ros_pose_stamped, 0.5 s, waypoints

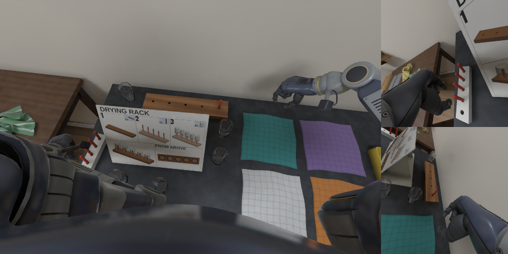R 494 -301 251, 0 -1 -100, 57 82 0, 14, tips 15 26 124, 15 68 126, 6 44 74, -10 40 66, -21 39 59. L 250 477 151, -11 11 -99, -86 -51 4, 14, tips 15 -27 124, 15 -68 126, 6 -44 74, -10 -40 66, -21 -39 60. Base. Head 6 64. Camera 94 5 801, 43 4 -90, 10 -99 0
right_pose: {position: {x: 0.4937, y: -0.3009, z: 0.2514}, orientation: {x: 0.297, y: 0.955, z: -0.003, w: 0.002}}
right_gripper: {position: 0.0143}
right_thumb: {thumb_x: 0.0147, thumb_y: 0.0264, thumb_z: 0.1244}
right_index: {index_x: 0.0148, index_y: 0.0677, index_z: 0.1258}
right_middle: {middle_x: 0.0065, middle_y: 0.0438, middle_z: 0.0741}
right_ring: {ring_x: -0.0096, ring_y: 0.0400, ring_z: 0.0657}
right_little: {little_x: -0.0210, little_y: 0.0392, little_z: 0.0593}
left_pose: {position: {x: 0.2503, y: 0.4772, z: 0.1508}, orientation: {x: -0.865, y: 0.496, z: 0.076, w: 0.019}}
left_gripper: {position: 0.0139}
left_thumb: {thumb_x: 0.0146, thumb_y: -0.0270, thumb_z: 0.1241}
left_index: {index_x: 0.0150, index_y: -0.0681, index_z: 0.1257}
left_middle: {middle_x: 0.0062, middle_y: -0.0436, middle_z: 0.0744}
left_ring: {ring_x: -0.0099, ring_y: -0.0403, ring_z: 0.0662}
left_little: {little_x: -0.0214, little_y: -0.0393, little_z: 0.0596}
base: {forward: 0.0000, left: 0.0000, turn_left: 0.000}
head: {pan: 0.101, tilt: 1.120}

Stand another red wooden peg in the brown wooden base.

right_pose: {position: {x: 0.4937, y: -0.3009, z: 0.2519}, orientation: {x: 0.297, y: 0.955, z: -0.003, w: 0.002}}
right_thumb: {thumb_x: 0.0148, thumb_y: 0.0259, thumb_z: 0.1245}
right_index: {index_x: 0.0147, index_y: 0.0675, index_z: 0.1257}
right_middle: {middle_x: 0.0064, middle_y: 0.0439, middle_z: 0.0743}
right_ring: {ring_x: -0.0097, ring_y: 0.0399, ring_z: 0.0657}
right_little: {little_x: -0.0216, little_y: 0.0390, little_z: 0.0594}
left_pose: {position: {x: 0.2478, y: 0.4814, z: 0.0976}, orientation: {x: -0.864, y: 0.498, z: 0.071, w: 0.004}}
left_gripper: {position: 0.0138}
left_thumb: {thumb_x: 0.0146, thumb_y: -0.0263, thumb_z: 0.1241}
left_index: {index_x: 0.0153, index_y: -0.0686, index_z: 0.1258}
left_middle: {middle_x: 0.0061, middle_y: -0.0437, middle_z: 0.0737}
left_ring: {ring_x: -0.0100, ring_y: -0.0403, ring_z: 0.0662}
left_little: {little_x: -0.0211, little_y: -0.0393, little_z: 0.0597}
base: {forward: -0.0002, left: 0.0002, turn_left: 0.000}
head: {pan: 0.101, tilt: 1.119}
